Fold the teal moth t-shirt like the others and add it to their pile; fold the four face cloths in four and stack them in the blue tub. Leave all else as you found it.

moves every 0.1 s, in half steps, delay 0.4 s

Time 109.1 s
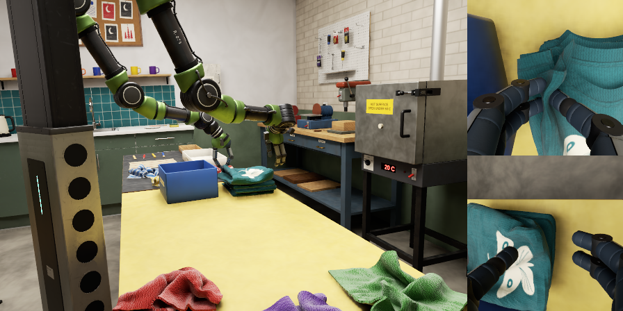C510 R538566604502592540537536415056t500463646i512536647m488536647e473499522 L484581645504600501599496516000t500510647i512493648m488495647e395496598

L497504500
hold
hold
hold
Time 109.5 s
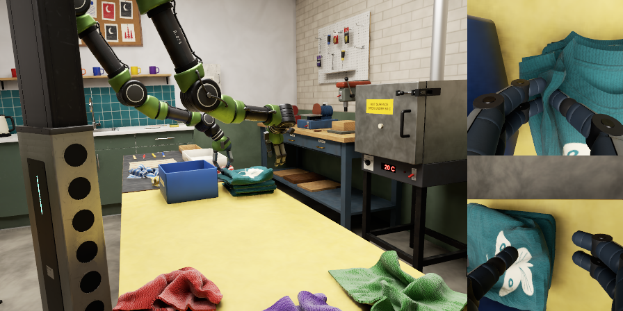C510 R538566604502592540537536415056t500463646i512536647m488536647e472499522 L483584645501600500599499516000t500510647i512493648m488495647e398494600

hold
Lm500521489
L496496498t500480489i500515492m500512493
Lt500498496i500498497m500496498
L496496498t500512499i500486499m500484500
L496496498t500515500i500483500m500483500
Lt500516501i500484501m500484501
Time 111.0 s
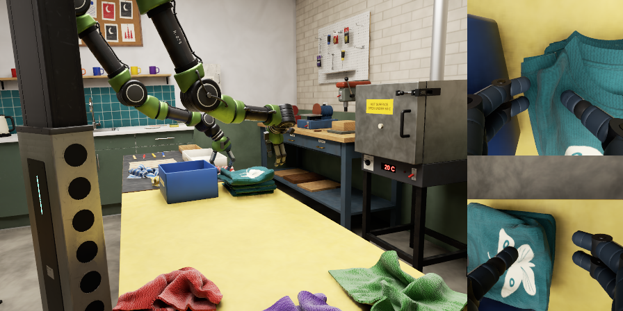C510 R538566604502592540537536415056t500463646i512536647m488536647e472499522 L483584645500600500599500516031t500524646i512477647m488476647e398494600

L494468499
L496468498500502500500
L497468500
L500468500500502500500
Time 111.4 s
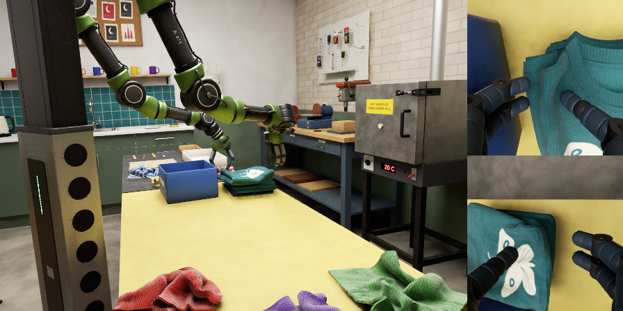C510 R538566604502592540537536415056t500463646i512536647m488536647e472499522 L482582645500600500599500516031t500524646i512477647m488477647e395495598

L500468500500502500500
L503468500500504500500
L500470500
L501472502
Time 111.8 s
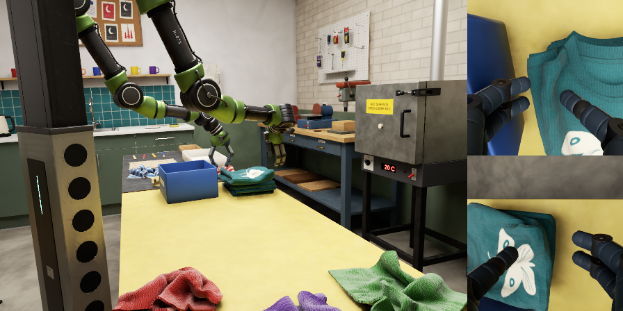C510 R538566604502592540537536415056t500463646i512536647m488536647e473499522 L482576645500600500599500515031t500524646i512477647m488477647e394497597

L500478500500502500500
L500484500
L499490498
hold
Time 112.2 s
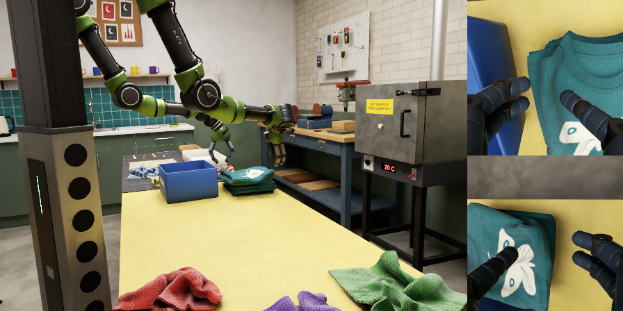C510 R538566604502592540537536415056t500463646i512536647m488536647e473499522 L483572645500600500599500513031t500524646i512477647m488477647e393497597

hold
hold
L498504501500498497500t500504500i500496500m500496500
L501512502502498493500t500507500i500493500m500493500
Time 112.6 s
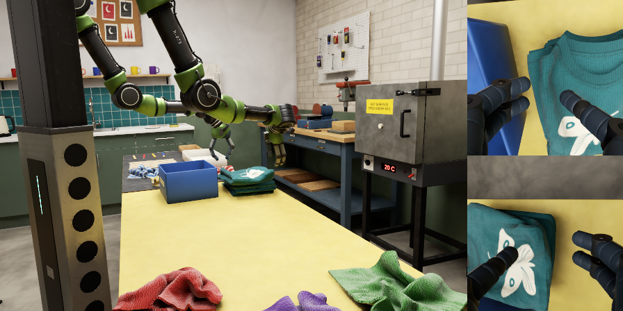C510 R538566604502592540537536415056t500463646i512536647m488536647e473499522 L483569645500600500599500512031t500524646i512477647m488477647e393497597

L501522502502496489500i500494500m500494500
L501528502502494486500
L502532503503492483500
L502534503503490483500
L505534504504490482500
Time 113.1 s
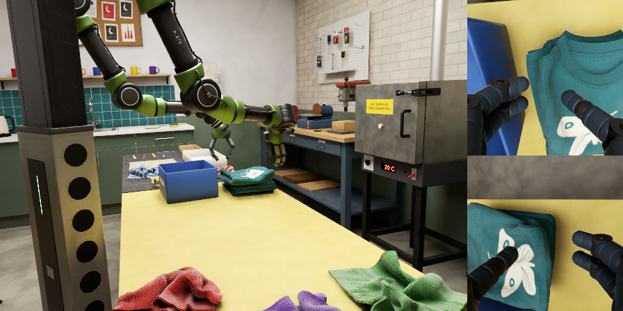C510 R538566604502592540537536415056t500463646i512536647m488536647e472499522 L483570645501600500599499513036t500527646i512474647m488474647e393497597

L504534502504490482500
L504534502504492485500
L501534502503494488500
L500532500
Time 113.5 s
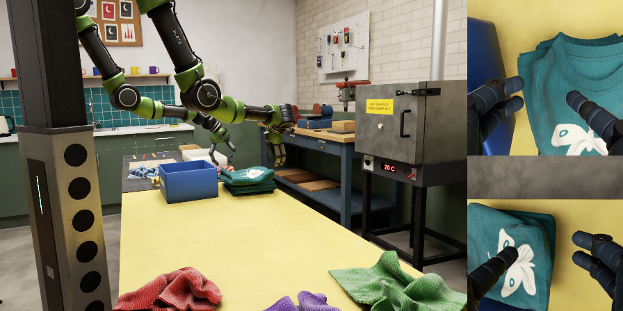C510 R538566604502592540537536415056t500463646i512536647m488536647e472499522 L484575646510600502598490517044t500531646i512470647m488470647e391498596

L497528500
L499522498499500498500
L500516500
hold
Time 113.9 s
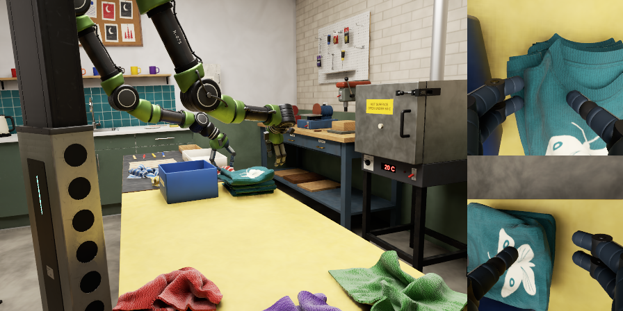C510 R538566604502592540537536415056t500463646i512536647m488536647e473499522 L486582646519598505596480522044t500531646i512470647m488470647e391498596

L503502500
L506498501
L510498503
L510498503
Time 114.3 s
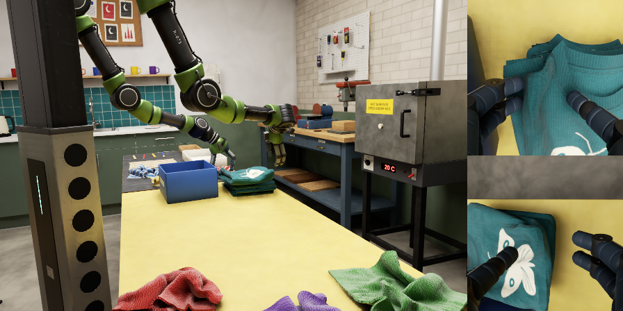C510 R538566604502592540537536415056t500463646i512536647m488536647e473499522 L486586646520598505595479522044t500531646i512470647m488470647e392497597

L511498505
L510498503
L511498505
L510498503
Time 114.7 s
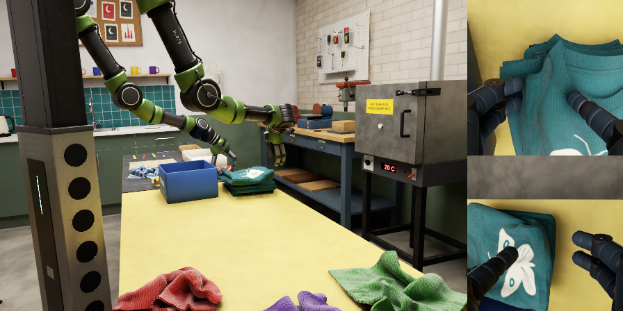C510 R538566604502592540537536415056t500463646i512536647m488536647e473499522 L487586647520598504595480522044t500531646i512470647m488470647e394496598

L510498503
L506498501
L504496502
hold
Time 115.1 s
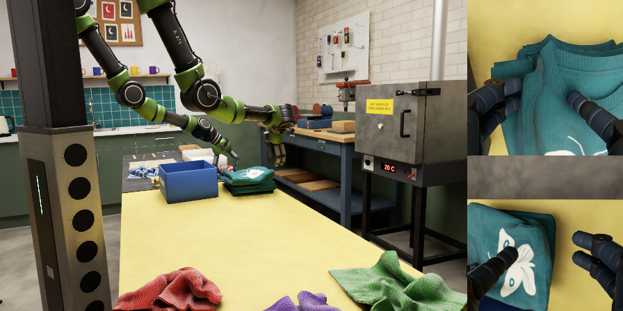C510 R538566604502592540537536415056t500463646i512536647m488536647e473499522 L489586648520598504595480522044t500531646i512470647m488470647e396495600

L499498498
hold
hold
hold
